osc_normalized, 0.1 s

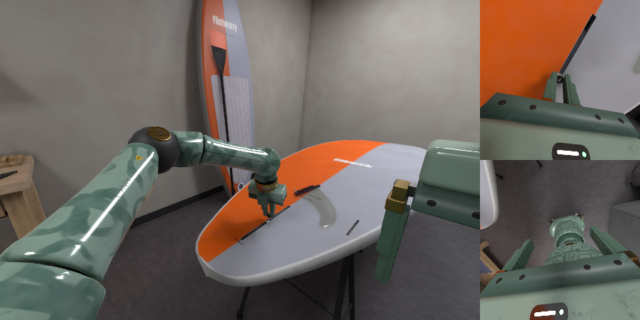R 412 11 1096, 0 0 -100, 0 -100 0, 110. L 679 400 882, 28 9 -96, 30 -95 0, 13. Camera 212 67 1246, 67 68 -30, 71 -70 0

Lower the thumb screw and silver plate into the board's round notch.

[0.000, 0.000, 0.000, 0.000, 0.000, 0.000, -1.00, -0.001, -0.001, -0.020, 0.000, 0.000, 0.000, 1.00]
